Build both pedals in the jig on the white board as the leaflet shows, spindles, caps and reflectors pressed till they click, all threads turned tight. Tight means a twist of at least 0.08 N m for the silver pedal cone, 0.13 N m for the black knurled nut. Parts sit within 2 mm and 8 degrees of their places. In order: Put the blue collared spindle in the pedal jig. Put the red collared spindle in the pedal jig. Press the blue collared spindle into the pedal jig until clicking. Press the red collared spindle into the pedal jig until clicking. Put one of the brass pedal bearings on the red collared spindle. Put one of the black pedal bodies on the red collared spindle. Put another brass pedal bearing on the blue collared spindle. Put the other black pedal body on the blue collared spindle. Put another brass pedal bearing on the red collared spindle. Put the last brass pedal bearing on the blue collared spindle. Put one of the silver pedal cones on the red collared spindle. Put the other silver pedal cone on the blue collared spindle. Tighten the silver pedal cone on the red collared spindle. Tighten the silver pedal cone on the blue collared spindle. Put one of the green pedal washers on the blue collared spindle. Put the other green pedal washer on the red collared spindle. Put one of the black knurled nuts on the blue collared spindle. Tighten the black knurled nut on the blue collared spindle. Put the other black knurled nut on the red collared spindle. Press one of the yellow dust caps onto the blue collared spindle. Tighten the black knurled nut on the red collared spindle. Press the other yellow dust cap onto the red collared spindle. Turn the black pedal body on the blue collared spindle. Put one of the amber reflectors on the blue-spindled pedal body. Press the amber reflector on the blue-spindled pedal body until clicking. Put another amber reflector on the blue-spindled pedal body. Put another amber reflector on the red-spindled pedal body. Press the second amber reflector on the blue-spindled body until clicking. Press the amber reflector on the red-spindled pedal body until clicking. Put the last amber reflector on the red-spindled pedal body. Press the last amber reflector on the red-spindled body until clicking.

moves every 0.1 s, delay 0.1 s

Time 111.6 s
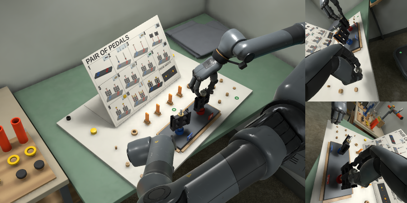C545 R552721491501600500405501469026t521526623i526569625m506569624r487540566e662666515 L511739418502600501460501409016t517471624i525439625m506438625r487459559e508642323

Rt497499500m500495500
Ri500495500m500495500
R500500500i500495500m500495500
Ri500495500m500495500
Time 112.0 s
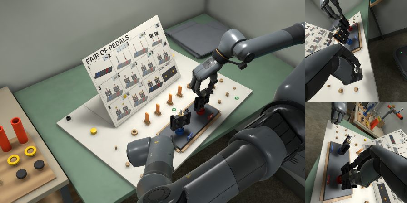C545 R552721490501600500405501470021t517526624i525564625m506563625r487540566e662666515 L511739418502600501460501409016t517471624i525439625m506438625r487459559e508642323

Ri499495500m500495500
Ri500499500m500495500
Rt500505499i500497499m500498499
Rt501515496i499493497m500494496r500500498
Rt502524493i499488495m500490494r500500497
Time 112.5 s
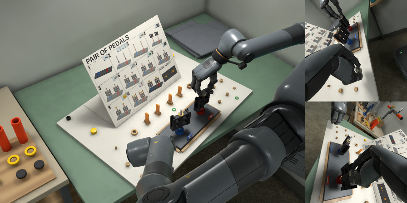C545 R552720490501600500405501469017t517525623i525560625m506558625r487540566e662666515 L511740418502600501460501409016t517471624i525439625m506438625r487459559e508642323

Rt502522494r500500497
Rt503521494r500500497
R500503500i499489496m500490495r500500497
R500506500500501500500t503522493i499488496m500489495r500500497
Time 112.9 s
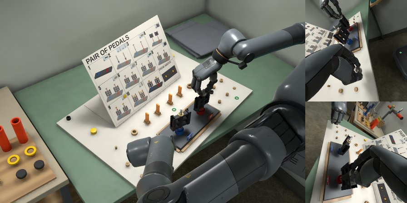C545 R552720490501600500405501469013t516529623i525558624m506557624r487540563e662666515 L511740418502600501460501409016t517471624i525439625m506438625r487459559e508642323

R501506500499508499500t503524492r500500497
R501506501499516499500
R500506501500520499500t504524492m500488494r500501498
R500506501500520499500
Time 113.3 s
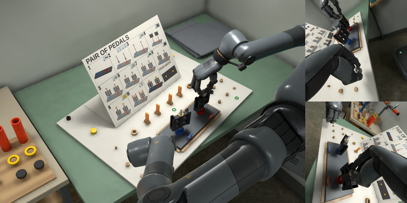C545 R552720490501600500402501481012t514529623i524558624m506558624r487540559e663668514 L511739418502600501460501409016t517471624i525439625m506438625r487459559e508642323

R501506501500520500500t507520494i499490497m500489495r500501498
R501506501500521500500t507515496i499493498m500492496r500501499
R501506500499521499500t507510498i500496499m500494498r500501500
R501507500499520499500t507505499i500498499m500497499r500500502
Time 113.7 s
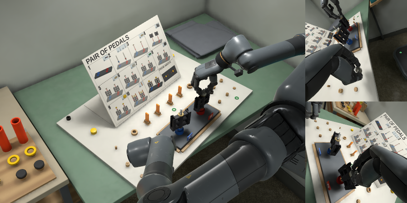C545 R552720490500600500400500510013t513528623i524558625m506558624r487541557e663675511 L511740418502600501460501409016t517471624i525439625m506438625r487459559e508642323

R501506500500515500500r500499504
R501506499500510500500
R500504499500508499500t506509499
R501503499500507499500t502510498i500496499m500495498
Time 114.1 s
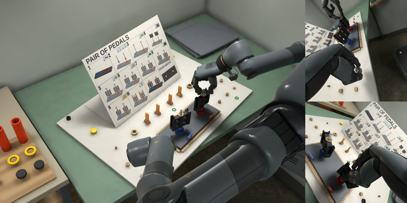C545 R552721491500600500405500531016t518526623i525559624m506559625r487541561e662681507 L511740418502600501460501409016t517471624i525439625m506438625r487459559e508642323

R501502499500507500500t500510498m500494498
R501502499500508500500t500511497m500493497
R501502499499512500500e494508497
R501502500499516499500t501513496i500495498m500492496
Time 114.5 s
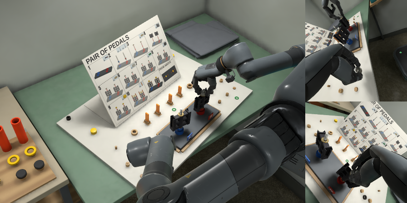C545 R552721491500600500409500542015t518527623i524558624m506559625r487541561e660684506 L511740418502600501460501409016t517471624i525439625m506438625r487459559e508642323

R500502500500514499500
R500502499500510500500t502514496i500495498m500490496r500501499
R501502499500508500500t503516496m500490496
R501502499500507500500t504517496i500495499m500489496r500501498
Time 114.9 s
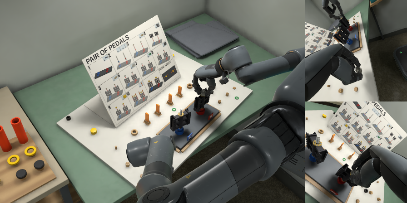C545 R551721491500600499418501558014t516527623i524557624m506560625r487541561e657688504 L511740418502600501460501409016t517471624i525439625m506438625r487459559e508642323

R501502499500507499500t505518495m500488495
R501502500500507499500
R501502500500507500500t506519494i499493497m500487494r500500499
R501502500500507500500t506520494m500486494
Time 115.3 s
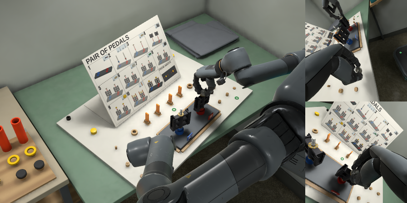C545 R552721491500600499425501566014t515528623i524557624m506560625r487542559e655690503 L511740418502600501460501409016t517471624i525439625m506438625r487459559e508642323

R500500500500499500500t506521494i499492497r500500499
Rt506522493m500485493
Rt506524492r500501499
hold
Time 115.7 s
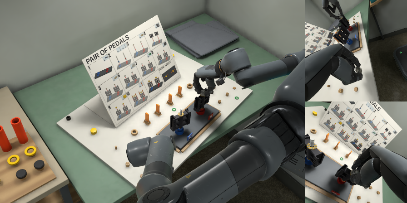C545 R552721491500600500425500566014t516528623i524557624m506560625r487542558e655690503 L511740418502600501460501409016t517471624i525439625m506438625r487459559e508642323

Rt506525491i499491496m500485492
Rt505518495i499493498m500489495
R500499500t501505499i500498500m500497499
Rt500499500i500501500m500501500
R500499500t500499500i500501500m500501500
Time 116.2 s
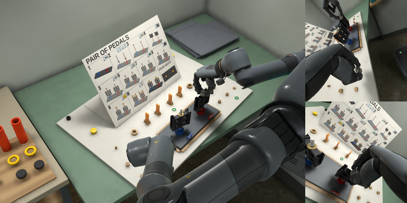C545 R552721491500600500425500567016t515527623i524557625m506561625r486543557e655690503 L511740418502600501460501409016t517471624i525439625m506438625r487459559e508642323

R500498500t501499500i500502500m500501500
R501496500t501498500i500502500m500502500
R501493500t501494500i501509500m500508499r500499502
R500484500t501494500i501513500m500510499r500499505
R500478500t501497500i501510500m500507499r500499505
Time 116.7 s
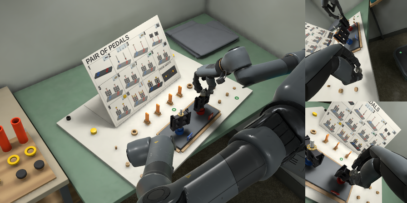C545 R552720491500600500426500567023t516524623i525562625m506565625r486543558e655690503 L511740418502600501460501409016t517471624i525439625m506438625r487459559e508642323

R500485500t500501500i500504500r500499505
R500494500t500502500r500499504
Rr500499503
Rr500499502
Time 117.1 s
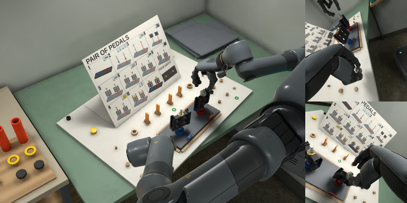C545 R552713491500600500426500567033t517522623i526571625m506572624r487541564e653690504 L511740418502600501460501409016t517471624i525439625m506438625r487459559e508642323

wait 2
Rt500499501i500503501m500498500
Rt500491502i501512502m500489494
Rt500478501i502523501m500477477
Rt500471499i502528499m500478463
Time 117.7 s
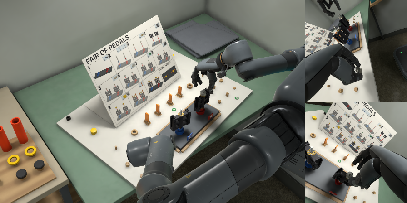C545 R552713491500600500426500567038t517517625i526579626m506564620r487540566e653690504 L511740418502600501460501409016t517471624i525439625m506438625r487459559e508642323

Rt500475497i502522497m500485461
Rm500497478
Rm500498492
Rm500499496
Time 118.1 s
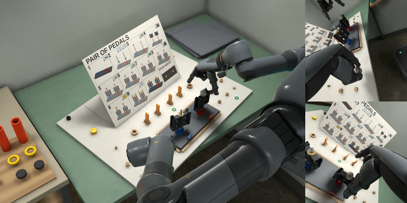C545 R552713491500600500426500567070t516489622i529605624m506545579r487540566e653690504 L511740418502600501460501409016t517471624i525439625m506438625r487459559e508642323

hold
R500495500500495500500t500505501i499494501 L500495500500495500500
R500487500500487500500t500511501i499489501 L500488500500488500500
R497485501500482500500t500513501i499489501 L502482503500483500500
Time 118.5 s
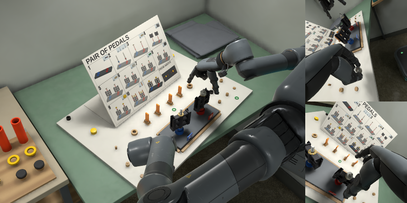C545 R552712491500600500422501563065t517491623i529601625m506544575r487540566e653689505 L511738418502600501464501407016t517471624i525439625m506438625r487459559e508641322

R492489502500481500500t500512497i499488496 L505480509500482500500
R489495503499481500500t500512490i499488490 L507483514500482500500
R488500504499481500500t500513485i499488485 L506488515500482500500t500492498m500503499
R487504504500481500500t500511487i499490488 L507491517500482500500m500504499r500499499
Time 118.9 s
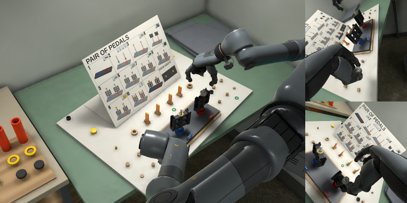C545 R548708492501600499407501538038t517509617i527583618m506543575r487540566e654684508 L513730422502600500490501400016t517471624i525439625m506438625r487459559e511639319

R486507504500481501500t500510493i499490494 L510491521500483500500t500491498i500504499m500504498e501534500
R487506504500484501500t500510498i499490498e495492506 L515492527501488501500r500499498e508562500
R491504503500489500500t501504499i500496499m500500499 L516494524501493501500t501492498e527591499
R493503502500493500500t501500500i500498500 L505496508500492500500e552599497
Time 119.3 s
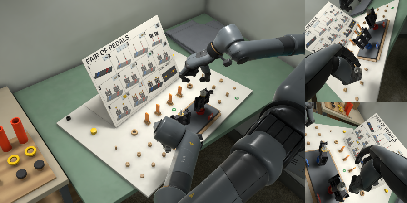C545 R543711493501600500401501513019t517522608i526570609m506543575r487540566e653680511 L518727432501600501511501401016t516471623i525439625m506438624r486457557e512655319

R494504501500494500500t501500500i500498500 L498497497499491499500t501493498i500503499e553575502
R494503501500493501500t500502500 L500498500498492499500t501492498i500504499e536549509
R493503502500492501500t500501500 L503497508499493500500e522535517
R489506505499487500500t500507499i499493498m500500498r500500498 L506494516499489501500t501493498i500503499m500504499e512530523
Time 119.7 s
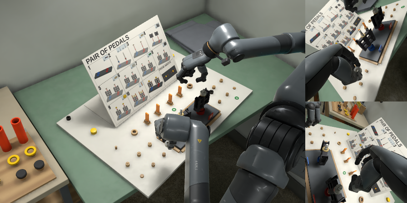C545 R540712494501600500400501503016t518523607i526568609m506543574r487540566e651679512 L518725433502600500524500403016t516471623i525439625m506438624r486457557e531687320

R485509505499483500500t500502500i500500501m500500501r500500501 L509491521499484501500t501494498m500503499r500500501
R484510505500481500500t500503499i500498499m500501500r500501500 L510490523499483501500
R486510504500481500500t499498501i500504501m500500501r500500501 L509491522499483501500t501493498m500504498
R487510504500481500500 L509490522499482501500t501492498
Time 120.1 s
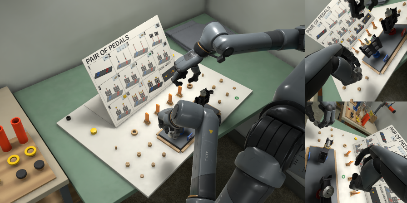C545 R534716496502600500403501477012t518526607i526566608m506544574r487540566e645677514 L522721441501600499545499411016t516471623i525439625m506438625r486457557e534699332

R488511503500481501500i500502501 L509490523499482501500i500504499
R489513504500481501500 L509490523500483501500m500504499r500500499
R489517504500481500500 L509490523500483501500
R489524503500481500500 L509490523500482501500
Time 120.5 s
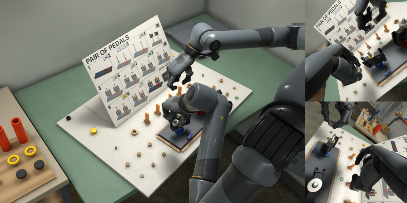C545 R529721498501600500413501450015t517525608i526568609m506544575r487540567e638676515 L525717451501600499567499426016t516471623i525439625m506438624r486457557e534706349

R490532502500481500500 L509490523500482501500
R494537502500481501500 L508491521499483501500
R498537501500481501500 L507494517499483500500
R501533500500483500500 L506502512500483500500
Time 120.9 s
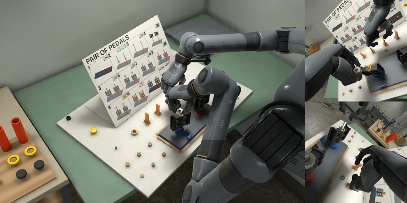C545 R525736498501600499431500428015t517525608i526568609m506544575r487540567e628679513 L529713460500600498585499447016t516471623i525439625m506438625r486457557e536710368

R500526499501487500500 L504508508500485501500
R500514499501493501500 L502506504500491501500
R500504499 Lt502493499
R501500500500500500500 Lt502494499i500502500r500500501
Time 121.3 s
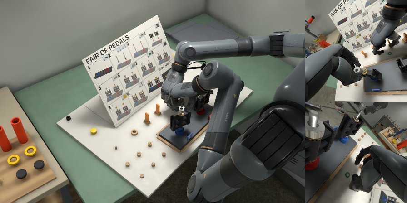C545 R525745498501600500443500418015t517525608i526568609m506544575r487540567e622681510 L530715463500600498593499463016t516471623i525439625m506438625r486457557e540710377

Lm500503499
R500502501 L499501501501501500500r500501502
R500510502 L499498503502501500500i500503499
R500517501 L500496505503500499500t501492499i500504499m500504499
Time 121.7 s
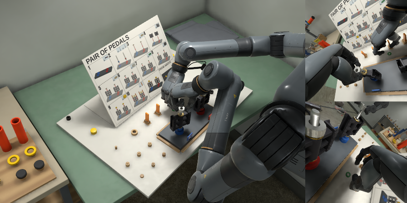C545 R525745498501600500443500418015t517525608i526568609m506544575r487540567e622681510 L530715464500600499592500462016t517471623i525438625m506438625r487458558e540710376

R500520500 L500498504t500493499i500503499m500503499r500500499
R500519500501500500500 L500502502501500500500t500494499
R500515500 L500505500r500499500
R500510500 L500507499r500500501e497500495
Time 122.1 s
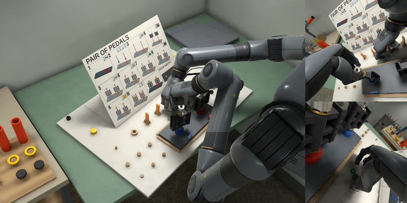C545 R525754499501600500443501418015t517525608i526568609m506544575r487540567e620684507 L530714465501600502593500462016t517471624i525438625m506438625r487458558e541710377

R500505500 L500509499
R500502500 L500510500
L500510500
L500508500
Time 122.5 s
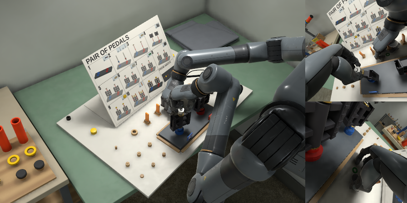C545 R525756499501600500443501418015t517524608i526568609m506544575r487540567e620685507 L530718465501600502593500462016t517471624i525438625m506438625r487458559e540711375

hold
Rt501500500
L500501500t501493498
hold
R500498500t500500499i500501500 Lt500494499r500500499
R500488500 Lt500498500i500501500m500501500r500500499
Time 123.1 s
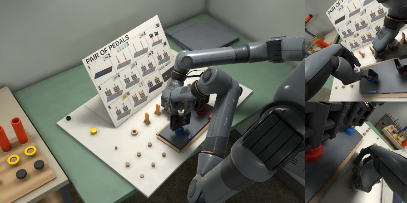C545 R525756499501600500443501418015t518524608i526568609m506544575r487540567e620685507 L530720465501600502593500462016t517471623i525439625m506438625r487458559e540711374

R500478500 Lt500501500i500499500m500499500r500500501
R500473501t500500501 Lt500501500i500498500m500498500r500500501
R500473500t500500501i500499500 Lt500502500i500498500m500498500
R500476500 Lt500503500i500497500m500497500
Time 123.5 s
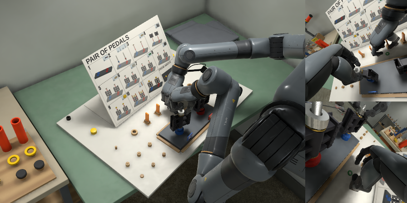C545 R525747499501600500443501418015t518524607i526569609m506544575r487540567e622683509 L530720465501600502593500462019t517473624i525437625m506436625r487458559e541711374

R500483500e501491506 Lt500505500i501493500m500495500r500501501
R500491500 L499500499t500503500r500501504
L496500498t500501500i500497500r500501505
L484500495t500499500r500501505
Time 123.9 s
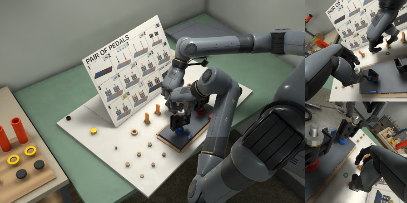C545 R525740499501600500443501418015t517524608i526568609m506544575r487540567e623679511 L530720465501600502593500462029t517477624i526431625m506432625r487459562e540711373

L479500489r500500504
L502500479
L526500479t501495499r500500501
L522500501t500498500e505502505
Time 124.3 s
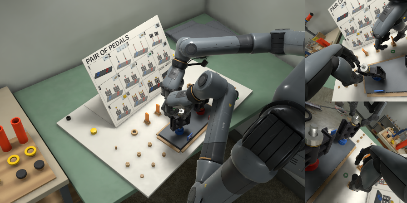C545 R525741499501600500443501418015t517524608i526568609m506544575r487540567e623680511 L528720459501600502592500462029t517476624i526431625m506431625r487459566e540711368

L509499526e498498526
L513500535i500501499
L517501530t500501500i500506499
R502500501 L494500522
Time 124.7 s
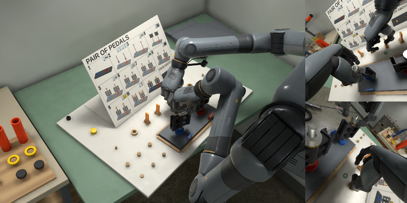C545 R525741499501600500443501418015t517524608i526568609m506544575r487540567e623679511 L534720467500600502593500463030t517475624i526430625m506426626r487460566e542711375

L471499511i500501500m500506499
L478499491i500499500
R498500499 L494500477m500500499
L491500477m500499500
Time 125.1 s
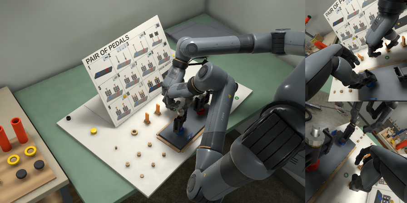C545 R526740499501600500443501418015t517524608i526568609m506544575r487540567e623679511 L528720468501600502592500462028t520476624i525431625m506432625r487460566e540710378

R500499499 L484500479t496498499e493499480
L504500476t496493499e500501479
R497501499500500499500 L525501479t498492499e509504484
R500500500 L521500502t500498500
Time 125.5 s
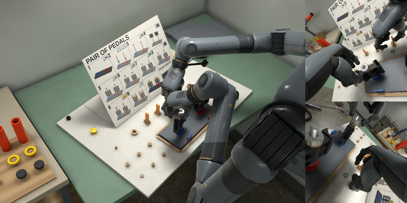C545 R525740499501600500443501418015t517524608i526568609m506544575r487540567e623680511 L528720458501600502592500462029t516476624i526431625m506431625r487460566e540711368

L509499526t501500500
L514499535
R501502504 L521501534m500508498
L498501524m500518496
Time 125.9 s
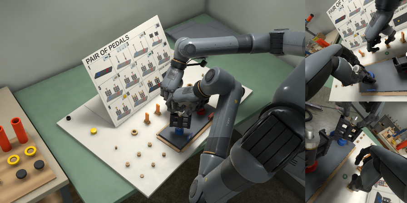C545 R524740498502600500443502418015t517524608i526568609m506544575r487540567e622679511 L533720467500600502593501463036t516475624i526430625m506415628r487460566e542711375

L475500511m500522495
L479499490m500516495
R498499497 L493500475m500503499e496502478
L490501476m500496502
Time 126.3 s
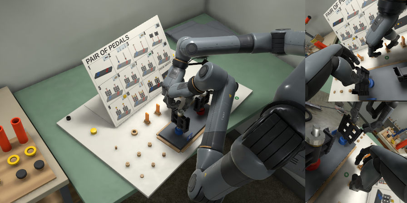C545 R526740499502600500443501418015t517524608i526568609m506544575r487540567e623679511 L528720469501600502592500462025t519475624i526430625m506437622r487460566e541710378

R499500499 L484500480m500494503
L504500477t497494499m500496501
L525501479t499493499
L521500501t500498500
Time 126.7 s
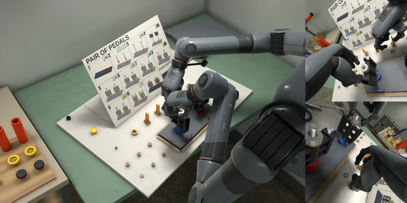C545 R525741499502600500443501418015t517524608i526568609m506544575r487540567e622680511 L528720459501600502593500462028t516476624i526430625m506432625r487460566e540711368

R503499501 L509499526
L513500534t501501500e501497533
L517501530i500505499e502497528
R501500501 L494500522e495495518
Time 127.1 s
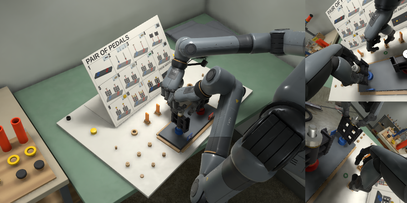C545 R525741499502600500443501418015t517524608i526568609m506544575r487540567e622680511 L534720467500600502593500463031t517475624i526430625m506426625r487460566e543712375

L471499511m500506499
L478499492m500502500
R498500499 L494500477
L491500476t499500500m500499500
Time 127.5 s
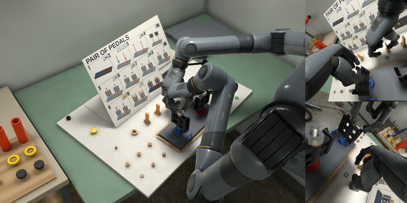C545 R526741499502600500443501418015t517524608i526568609m506544575r487540567e623679511 L528720469501600502592500462027t520476624i526431624m506432625r487460566e540710378

L485500479
R499500498 L504500476t495493499
L525501478t498492499
L521500502t500498500e505502505
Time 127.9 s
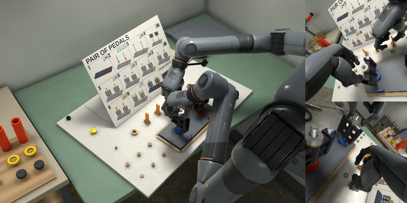C545 R525741499502600500443501418015t517524608i526568609m506544575r487540567e622679511 L528720458501600502593500462028t516476623i525431624m506431625r487460566e541711368

R502499501 L509499526e498498527
L513500534e501497533
R501501503 L518501530
L494500522
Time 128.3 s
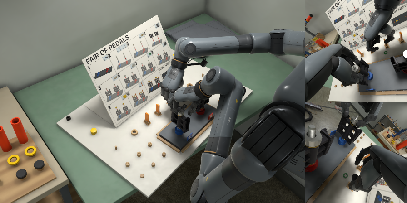C545 R525741499502600500443501418015t517524608i526568609m506544575r487540567e622679511 L534720467500600502593500463030t516475624i526430625m506426626r487460566e543712375

L471499511m500506499
R499499498 L477498491m500502500
L494500477
L491500477t499501500
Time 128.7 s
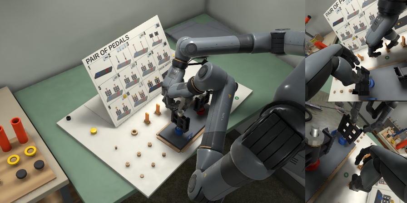C545 R525741499502600500443501418015t517524608i526568609m506544575r487540567e623679511 L528720469501600502592500462027t520475624i526431624m506431625r487460566e541710378

L484500483
L497500494t496494499
R497501499 L515501504t498491499e503501507
L516501507t499493499e502500508
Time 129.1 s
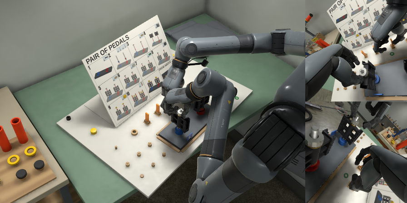C545 R525740498502600500443501418015t517524608i526568609m506544575r487540567e622679511 L527720463501600502593500462030t516478624i525431624m506431625r487460566e541711371

R502500502 L509500505t500495499
R502499501 L503499501t501497499
Lt501500500
Lt501502501
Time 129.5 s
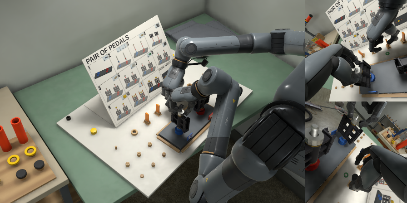C545 R526740499502600500443501418015t517524608i526568609m506544575r487540567e622679511 L530720465500600502593500462024t516472623i525431624m506431625r487460566e542711373

L499500500t501503501
R500505500500498500500 L491500498
R500513499499496501500 L478500493
R499513498499496501500 L488500484
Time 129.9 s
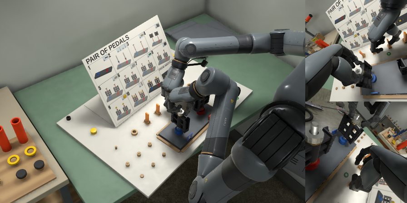C545 R526742499502600500445501417015t517524608i526568609m506544575r487540567e622680511 L528720464501600502592500462030t517478624i525431624m506431625r487460566e541711373

R499507499 L516500475t500495499
L527500488
L514500515
L509500531e498497531
